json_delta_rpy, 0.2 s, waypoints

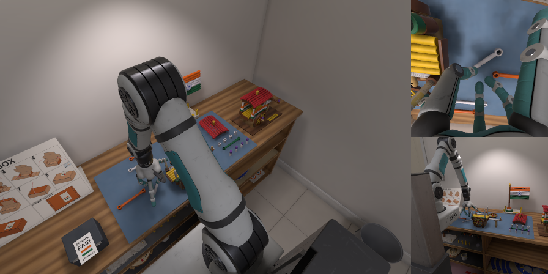R 509 21 77, 0 0 -100, 71 71 0, 21, tips 0 -19 147, 113 -36 129, 11 15 146, -11 15 146, -113 -36 129. Base. Camera 3 136 887, 51 -43 -74, -65 -76 0

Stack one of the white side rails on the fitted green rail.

{"arm": {"position": {"x": -0.3, "y": -0.7, "z": -17.9}, "rotation": {"roll": 0.1, "pitch": -0.2, "yaw": 0.0}, "grip": 0.13, "thumb": {"thumb_x": 0.0, "thumb_y": 0.2, "thumb_z": -0.7}, "index": {"index_x": -0.8, "index_y": -0.3, "index_z": 0.1}, "middle": {"middle_x": -0.6, "middle_y": -0.8, "middle_z": 0.0}, "ring": {"ring_x": -0.2, "ring_y": 0.0, "ring_z": 0.0}, "little": {"little_x": 0.0, "little_y": 0.1, "little_z": 0.1}}}
